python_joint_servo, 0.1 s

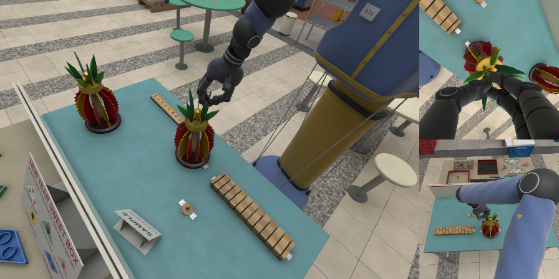R joints 120 8 -133 105 -60 10 -151, 767 -55 357, 17 -22 -96, 85 -46 26, 0, tips 0 -8 176, 15 8 178, -15 4 177. Torso joints 900. Base. Camera 1063 436 813, -37 -54 -76, -90 43 13
arm.servo_j([2.094, 0.146, -2.319, 1.840, -1.051, 0.169, -2.632])
arm.gripper.move(0.000)
arm.move_thumb(0.000, -0.008, 0.176)
arm.move_index(0.015, 0.008, 0.178)
arm.move_middle(-0.015, 0.004, 0.177)
torso.move(0.900)
base.move(0.000, 0.000, 0.000)

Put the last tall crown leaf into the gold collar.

arm.servo_j([2.092, 0.144, -2.320, 1.832, -1.051, 0.171, -2.637])
arm.move_thumb(0.000, 0.000, 0.173)
arm.move_index(0.015, 0.000, 0.175)
arm.move_middle(-0.015, 0.000, 0.175)
